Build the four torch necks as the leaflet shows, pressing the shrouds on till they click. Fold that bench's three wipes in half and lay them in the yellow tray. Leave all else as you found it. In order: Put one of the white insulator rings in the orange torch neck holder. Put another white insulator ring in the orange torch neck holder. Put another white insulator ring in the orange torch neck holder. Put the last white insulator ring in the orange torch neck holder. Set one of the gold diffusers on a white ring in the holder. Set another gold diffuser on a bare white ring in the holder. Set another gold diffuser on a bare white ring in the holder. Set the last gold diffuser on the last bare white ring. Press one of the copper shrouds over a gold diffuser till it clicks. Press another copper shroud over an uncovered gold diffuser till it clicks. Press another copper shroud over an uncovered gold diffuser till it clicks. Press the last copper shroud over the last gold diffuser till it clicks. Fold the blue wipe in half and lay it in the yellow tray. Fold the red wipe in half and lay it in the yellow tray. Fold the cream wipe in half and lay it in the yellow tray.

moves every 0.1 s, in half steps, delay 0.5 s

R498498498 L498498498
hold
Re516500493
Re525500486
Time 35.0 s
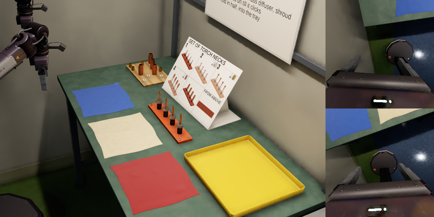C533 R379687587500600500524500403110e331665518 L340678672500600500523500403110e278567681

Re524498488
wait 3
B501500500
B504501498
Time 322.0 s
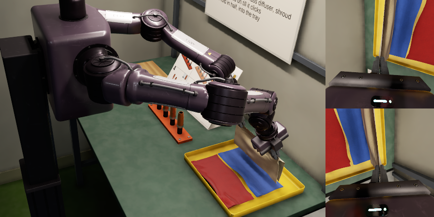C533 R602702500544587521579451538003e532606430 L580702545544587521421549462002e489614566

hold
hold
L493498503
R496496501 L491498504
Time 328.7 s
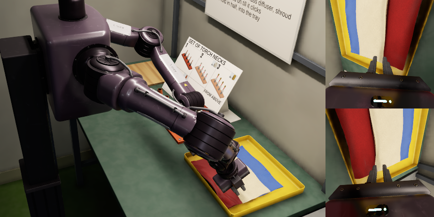C533 R570730485544587521579451538017e523618414 L549730530544587521421549463016e485631572

R455440480491500517531 L455440480491500517540e508444499
R457448482491500517500 L457446480493500517528e508436499
R462456485491500517500 L462456485493500515500e505446495
R474466489494502513500 L472468489494500513500e503462496
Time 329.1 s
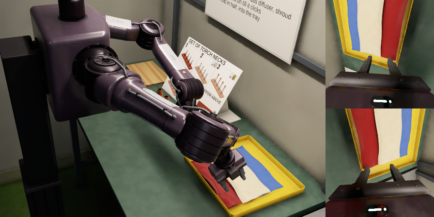C533 R563718481537591518582458539066e518613407 L541717526537591518418541461053e486625576

R483480493496502509500e504494503 L483480493496500509500e501478496
R491492496e505496505 Le503492494
Re504498503 L496496499
hold
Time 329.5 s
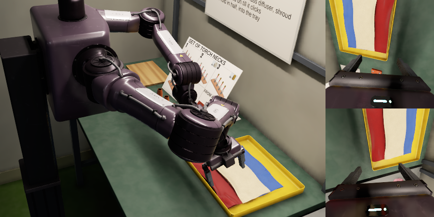C533 R554704477526596512586471542110e514610402 L532704522525596512413528459110e487614577

R498498502
hold
L498500502
hold
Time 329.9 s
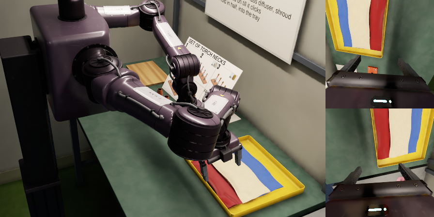C533 R550700475519598509588479542110e514608402 L528700520519598509412521458110e487608577

R498498502 L498500500
hold
hold
L498498502
hold
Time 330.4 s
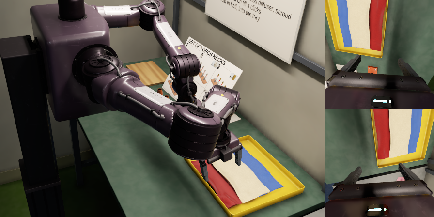C533 R550700475519598509588479542110e514608402 L528700520519598509412521458110e487608577

hold
hold
hold
hold
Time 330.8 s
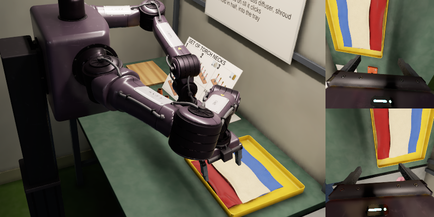C533 R550700475519598509588479542110e514608402 L528700520519598509412521458110e487608577

hold
hold
hold
hold
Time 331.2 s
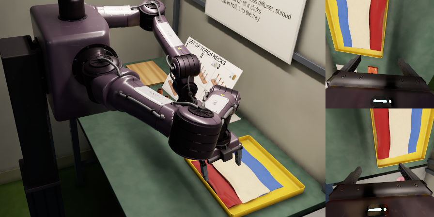C533 R550700475519598509588479542110e514608402 L529700520519598509412521458110e487608577

hold
hold
hold
hold
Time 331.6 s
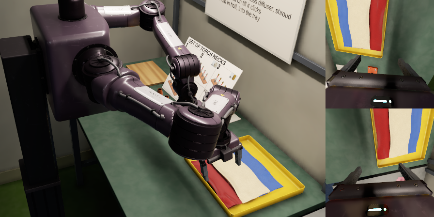C533 R550700475519598509588479542110e514608402 L529700520519598509412521458110e487608577

done
